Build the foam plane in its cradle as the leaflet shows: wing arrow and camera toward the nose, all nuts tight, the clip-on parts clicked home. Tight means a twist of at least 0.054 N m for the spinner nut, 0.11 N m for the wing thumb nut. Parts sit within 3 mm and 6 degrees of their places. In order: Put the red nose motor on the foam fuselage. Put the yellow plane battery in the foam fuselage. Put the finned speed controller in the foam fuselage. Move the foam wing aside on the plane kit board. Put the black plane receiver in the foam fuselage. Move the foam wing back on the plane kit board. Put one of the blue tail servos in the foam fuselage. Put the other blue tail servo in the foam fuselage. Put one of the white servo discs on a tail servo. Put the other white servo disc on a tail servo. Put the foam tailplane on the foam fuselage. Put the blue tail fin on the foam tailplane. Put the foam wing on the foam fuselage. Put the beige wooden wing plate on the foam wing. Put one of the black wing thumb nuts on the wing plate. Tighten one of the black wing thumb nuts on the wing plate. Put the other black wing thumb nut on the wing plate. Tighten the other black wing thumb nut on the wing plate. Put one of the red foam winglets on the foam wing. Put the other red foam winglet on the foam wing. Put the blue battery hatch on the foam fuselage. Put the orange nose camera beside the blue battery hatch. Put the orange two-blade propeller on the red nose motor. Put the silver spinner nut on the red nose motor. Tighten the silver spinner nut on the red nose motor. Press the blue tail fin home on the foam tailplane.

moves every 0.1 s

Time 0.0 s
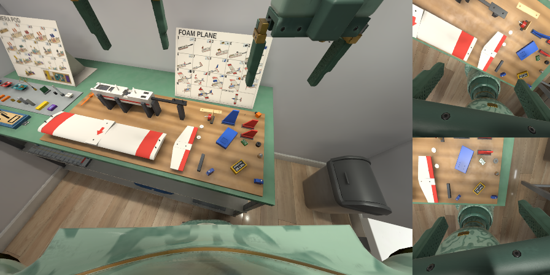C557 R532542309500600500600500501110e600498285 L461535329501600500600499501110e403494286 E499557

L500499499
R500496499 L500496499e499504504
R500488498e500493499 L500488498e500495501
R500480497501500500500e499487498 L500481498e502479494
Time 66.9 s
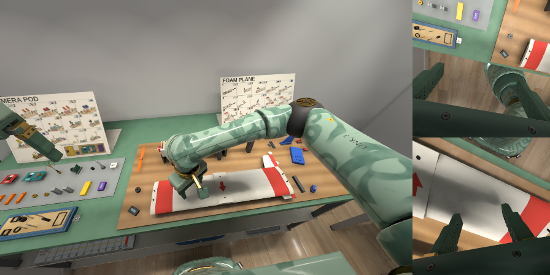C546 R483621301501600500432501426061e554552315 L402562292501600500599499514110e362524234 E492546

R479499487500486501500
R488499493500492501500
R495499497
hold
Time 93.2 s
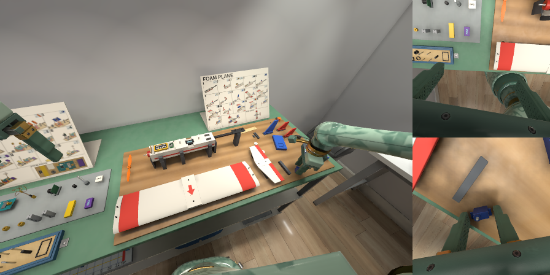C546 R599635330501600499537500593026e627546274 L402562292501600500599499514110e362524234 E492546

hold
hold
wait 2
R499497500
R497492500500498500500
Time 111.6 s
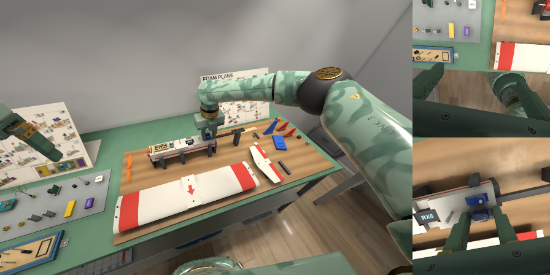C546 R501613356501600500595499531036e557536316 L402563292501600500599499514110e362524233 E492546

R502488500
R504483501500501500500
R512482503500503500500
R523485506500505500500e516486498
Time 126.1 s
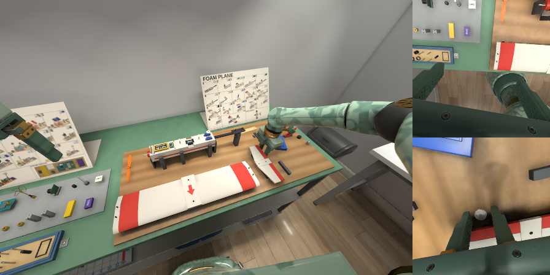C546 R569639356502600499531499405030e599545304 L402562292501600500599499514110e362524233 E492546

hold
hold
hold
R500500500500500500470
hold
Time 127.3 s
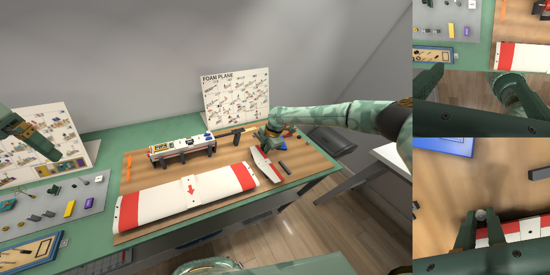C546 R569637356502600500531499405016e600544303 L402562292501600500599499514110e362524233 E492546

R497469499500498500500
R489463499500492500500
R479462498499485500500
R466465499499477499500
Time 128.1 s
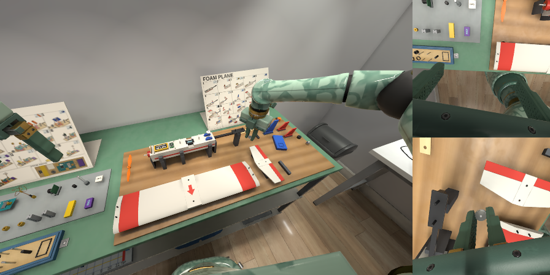C546 R543611356503600500580498440016e591532308 L402562292501600500599499514110e362524234 E492546

R443476498499461500500e463494514
R443477498500461500500
R444478498500462500500
R448485498499465501500
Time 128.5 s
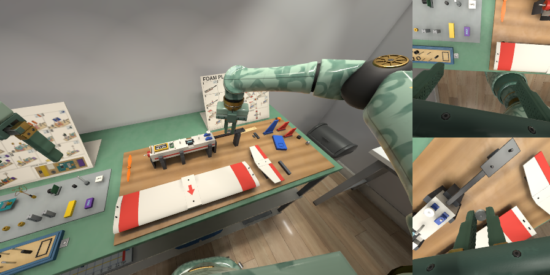C546 R519602356503600500600497492016e574530314 L402563292501600500599499514110e362524234 E492546

R454493498499469501500
R465503499500476500500
R476509499501484500500
R488511499500492501500
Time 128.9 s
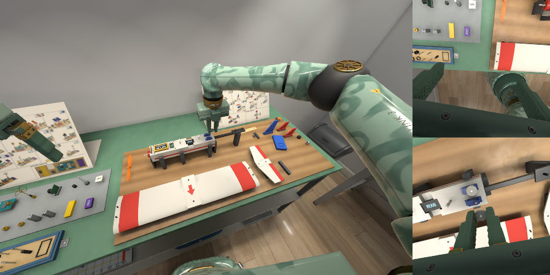C546 R504602355503600499596497528016e561534316 L402563292501600500599499514110e362524234 E492546

R496510500500497501500
R500507500
hold
hold
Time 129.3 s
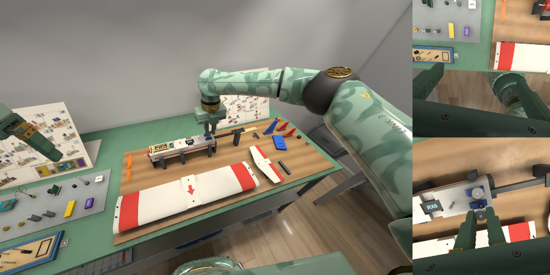C546 R502605355502600499595498531016e560536316 L402563292501600500599499514110e362524233 E492546

hold
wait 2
R500502500
R500504501501500501500
R500507501
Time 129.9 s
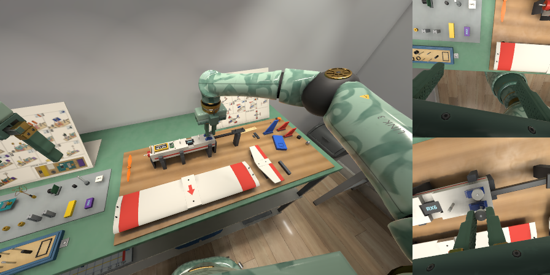C546 R502606356502600500595498531016e560537316 L402563292501600500599499514110e362524233 E492546

R501509501500500501500
R500510500
R500509500
hold
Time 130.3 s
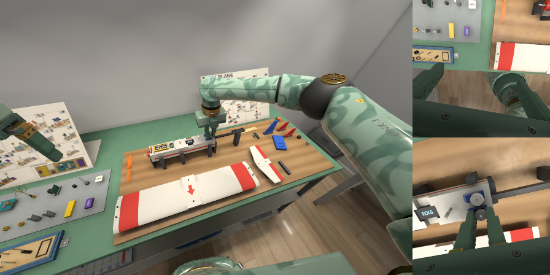C546 R502610356501600500595499531016e560539316 L402563292501600500599499514110e362524233 E492546

hold
R500501499
hold
hold
R500502499
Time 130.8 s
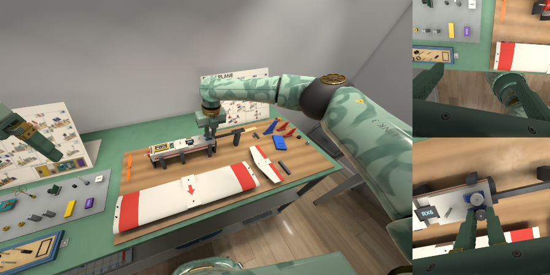C546 R502610356501600500595499531016e560539316 L402563292501600500599499514110e362524234 E492546

R500504499
R500507499
R500510500
R500512500
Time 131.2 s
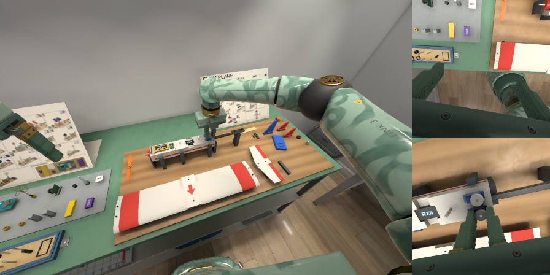C546 R502611356501600500595499531016e560540317 L402563292501600500599499514110e362524234 E492546

R500513499
R500512499
R501510499
R501506500
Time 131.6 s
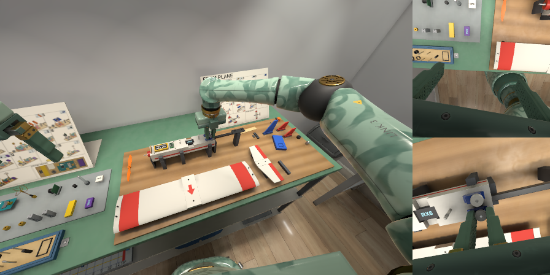C546 R502611356501600501595499531016e560540317 L402563292501600500599499514110e362524234 E492546

R500501500
R500498499
R500496499
R501495499
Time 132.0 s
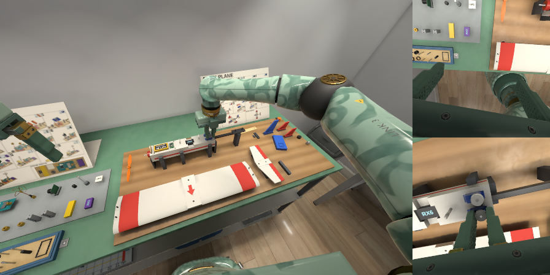C546 R502610356501600500595499531016e560540316 L402562292501600500599499514110e362524233 E492546

hold
hold
hold
R500501500
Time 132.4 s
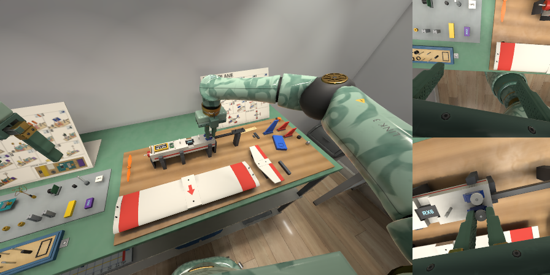C546 R502609356501600500595499531016e561539316 L402562292501600500599499514110e362524233 E492546

R500502500
R500503500
R500503499
hold
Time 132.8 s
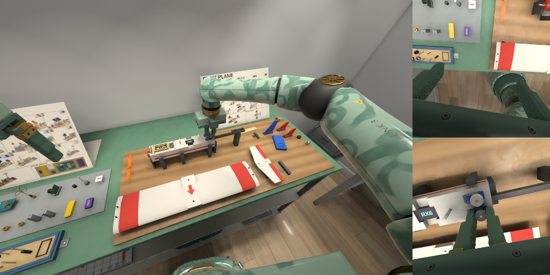C546 R502611356501600500595499531016e560540316 L402563292501600500599499514110e362524233 E492546

hold
hold
R500500500500500500534
hold
hold
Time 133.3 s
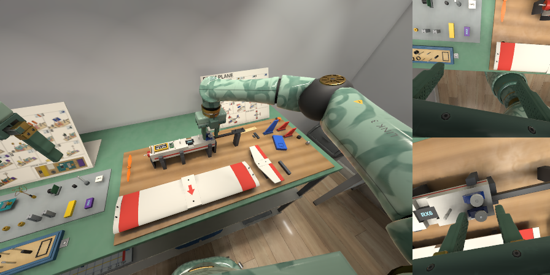C546 R502611356501600500595499531050e560540316 L402563292501600500599499514110e362524233 E492546

hold
R500498499
R500496499
R501492499
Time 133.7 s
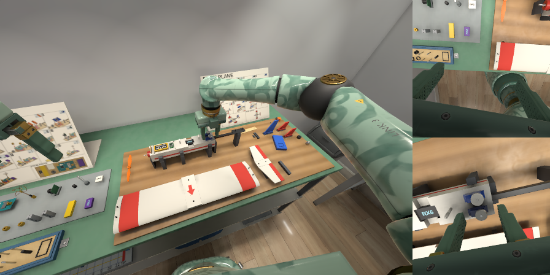C546 R502610356501600500595499531050e560540316 L402563292501600500599499514110e362524233 E492546

R502489499
R507487498
R515489496
R526495492
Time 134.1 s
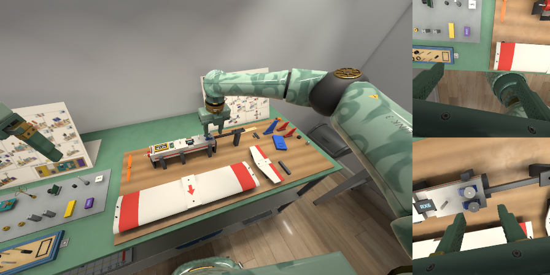C546 R506606355501600500595499531050e564537316 L402563292501600500599499514110e362524233 E492546

R538503489
R547511487
R552518485e547503487
R554521484e548506483
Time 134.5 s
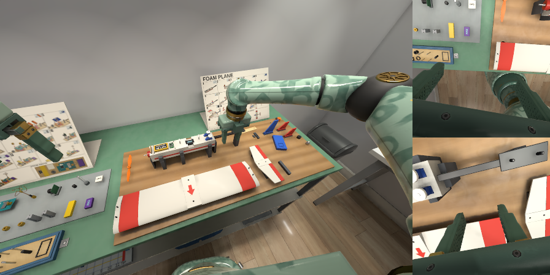C546 R527611349501600500595499531050e582537312 L402563292501600500599499514110e362524233 E492546

R554522484500500500500
R554523484
R554523485
R550522486
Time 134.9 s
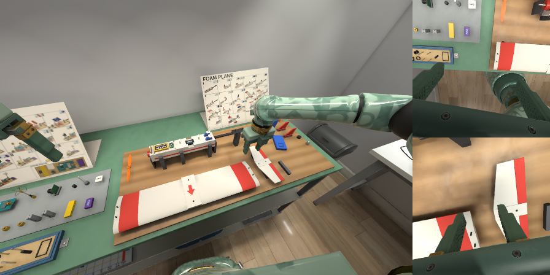C546 R549620342501600500595499531050e602542302 L402562292501600500599499514110e362524233 E492546

R544519487
R534515490
R524510493
R513506496
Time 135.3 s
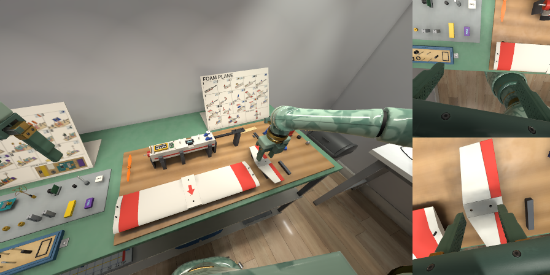C546 R562626338501600500595499531050e612545294 L402562292501600500599499514110e362524233 E492546

R505502498
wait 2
R500499500
R500501500500500500530
R500504500
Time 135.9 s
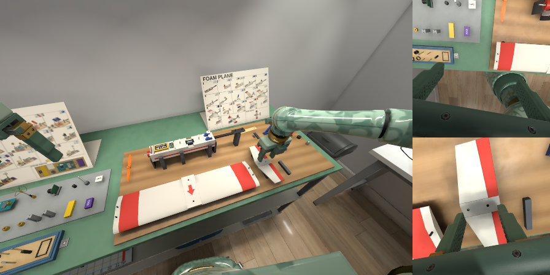C546 R563627338501600500595499531052e612545293 L402562292501600500599499514110e362524234 E492546

R499509499
R499513499
R500515499
R500516500
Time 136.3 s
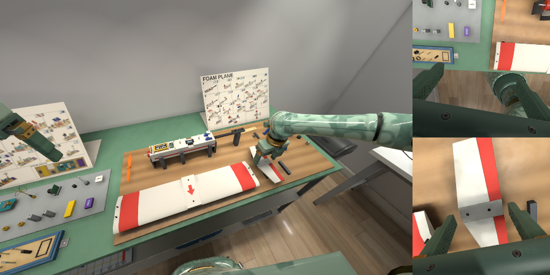C546 R563632338501600500595499531080e611548294 L402562292501600500599499514110e362524233 E492546

R500513499
hold
hold
hold
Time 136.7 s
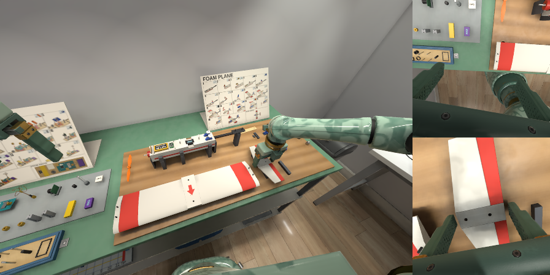C546 R563635338501600500595499531080e611549294 L402562292501600500599499514110e362524234 E492546

R500500500500500500487
hold
hold
hold
R500499500500500500497
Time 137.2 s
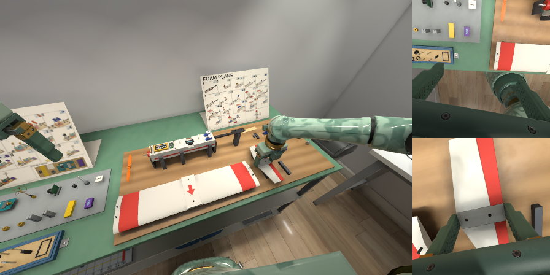C546 R563635338501600500595499531068e611549294 L402562292501600500599499514110e362524233 E492546

hold
hold
hold
R500498499
hold
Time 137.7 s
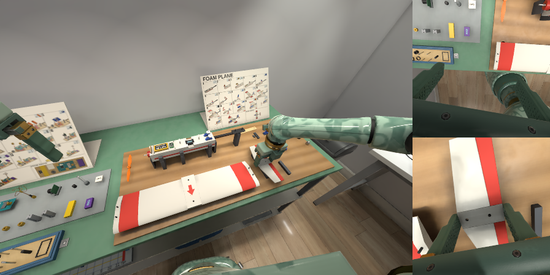C546 R563635338501600500595499531066e611549294 L402562292501600500599499514110e362524233 E492546

hold
hold
R500497500
R500493501
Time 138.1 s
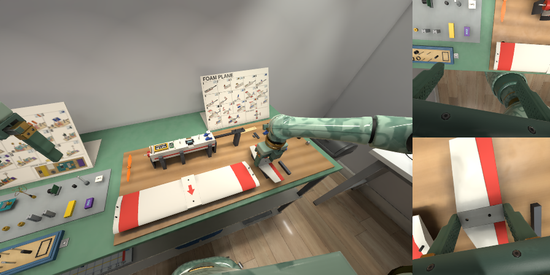C546 R563634338501600500595499531066e611549294 L402562292501600500599499514110e362524233 E492546

R498484503
R497475507
R494466513
R491460519
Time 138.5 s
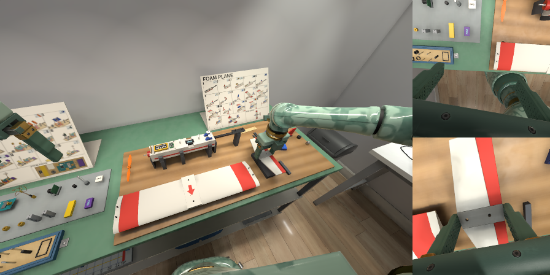C546 R561625341501600500595499531066e611545295 L402562292501600500599499514110e362524234 E492546

R487459527
R485464533
R482473540500500501500
R480482544
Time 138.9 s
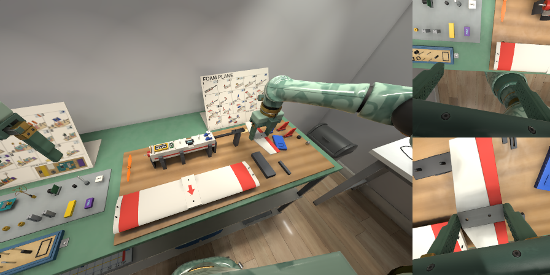C546 R554609358500600499595500531066e602539302 L402562292501600500599499514110e362524234 E492546

R480491544
R482496539
R487499528501500500500
R492500518
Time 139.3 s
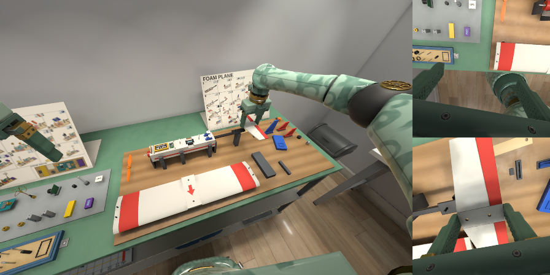C546 R547607372499600499595501531066e586541311 L402563292501600500599499514110e362524233 E492546

R497500509
hold
hold
hold
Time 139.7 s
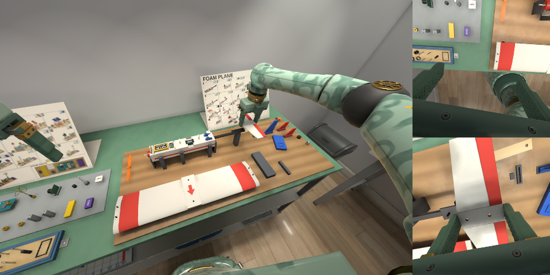C546 R547607373500600500595500531066e583541312 L402562292501600500599499514110e362524234 E492546

R498500499
R495500498
R490501496
R485502495501499500500
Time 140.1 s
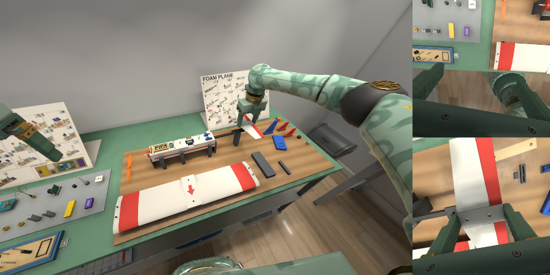C546 R544608372500600500595500531066e582541312 L402562292501600500599499514110e362524233 E492546

R483503494
R484504494e495498501
R490505496
R495505498
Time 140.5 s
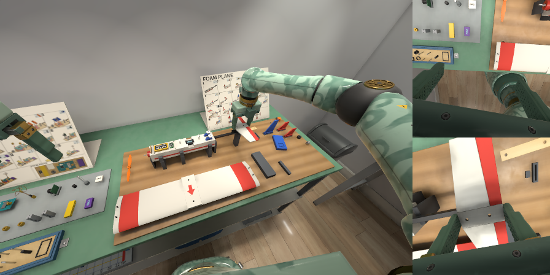C546 R538610371500600501595500532066e580541313 L402562292501600500599499514110e362524233 E492546

R498507499
R500507499
R500505499
hold
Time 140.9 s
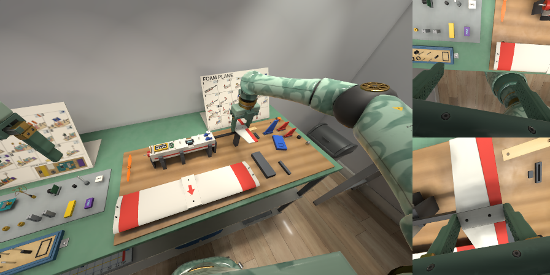C546 R538612371500600501595500532066e580542313 L402562292501600500599499514110e362524234 E492546

hold
hold
R500499500500500500508
hold
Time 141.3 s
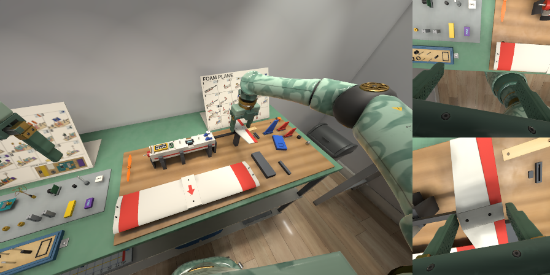C546 R538612371500600501595500532074e580542313 L402562292501600500599499514110e362524233 E492546

hold
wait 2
R500501499
R500503499
R501503500
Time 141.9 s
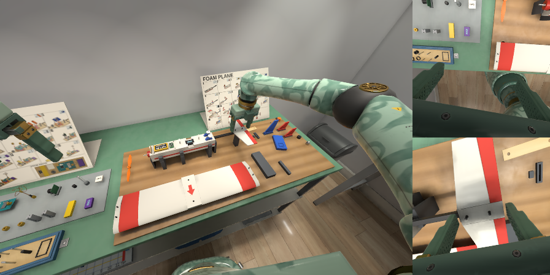C546 R538613370500600501595500532074e580543313 L402562292501600500599499514110e362524233 E492546

R501502500
R500501500
hold
hold
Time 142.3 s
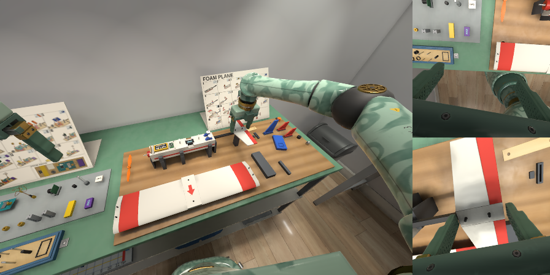C546 R538614371500600501595500532074e579543313 L402562292501600500599499514110e362524233 E492546

R500499499500500500503
hold
hold
R500498500
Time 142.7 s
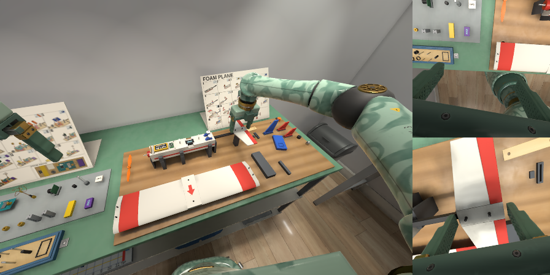C546 R538613371500600501595500532077e580543313 L402562292501600500599499514110e362524233 E492546

R500495500
R503492499501499500500
R507489498501497500500
R517488495500492500500
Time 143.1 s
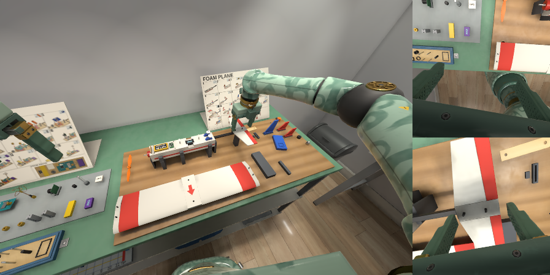C546 R540610370500600502594500535077e582542312 L402562292501600500599499514110e362524234 E492546

R528490493500487500500
R542494490500481500500
R552498488500476499500
R559501486500472499500
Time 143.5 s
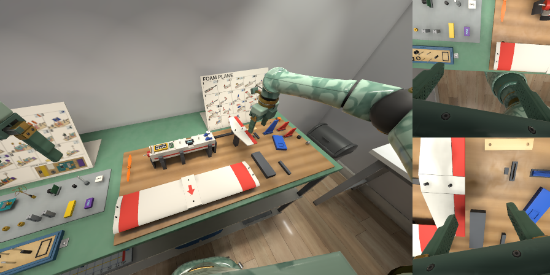C546 R559608366500600501579499562077e595541306 L402562292501600500599499514110e362524233 E492546

R561503486500471499500
R561503486500471499500e534502475
R561502486500471499500
R561502486500471499500
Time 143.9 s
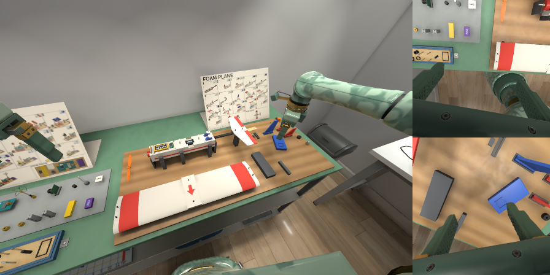C546 R585609360500600501546499589077e611543295 L402563292501600500599499514110e362524233 E492546

R561503485500471498500
R556503487500474498500
R549502489500477499500
R537501491500482499500
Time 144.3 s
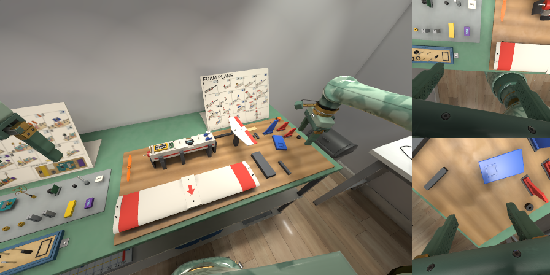C546 R607610355501600501511499599077e620545285 L402563292501600500599499514110e362524233 E492546

R525500494500488499500
R513500497500494499500
R505500499500498500500
hold
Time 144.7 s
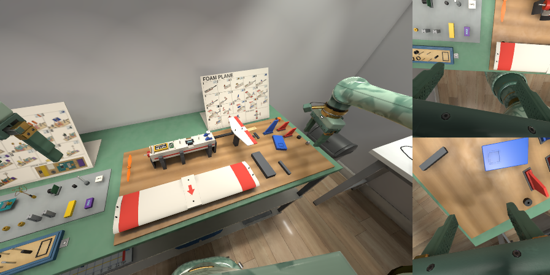C546 R612610353501600501503499600077e622545282 L402563292501600500599499514110e362524233 E492546

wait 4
R499500500
hold
hold
hold
B500496506
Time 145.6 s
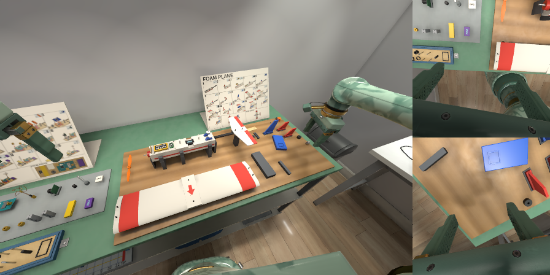C546 R612611354501600501503499600077e621545282 L402563292501600500599499514110e362524234 E492546

B500488520
B500477538
R501500500 B500468552
B501462562
